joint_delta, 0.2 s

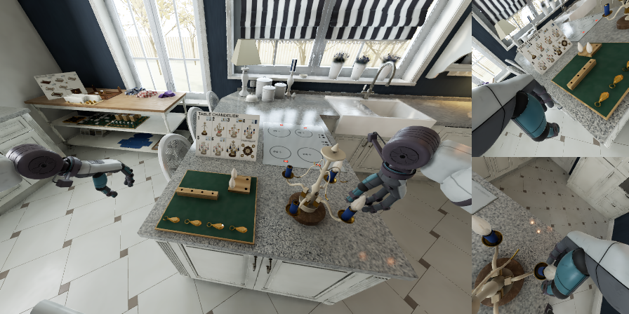R joints 78 68 -70 121 74 -102 133, 540 -332 225, -5 42 -91, 11 -90 -42, 42, tips 21 27 153, 30 89 155, 6 90 155. L joints 104 109 -106 122 84 -43 -2, 427 559 199, 0 0 -100, -97 26 0, 40, tips 22 -28 153, 30 -89 155, 6 -88 155. Torso joints 556. Base. Head 13 40. Camera 128 19 697, 75 17 -64, 22 -98 0

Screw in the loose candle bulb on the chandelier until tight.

R498513501501472559206500t500499500i500501500m500500500 L500500500500500500500501t500500500i500500500m500500500 B500500500 E499500
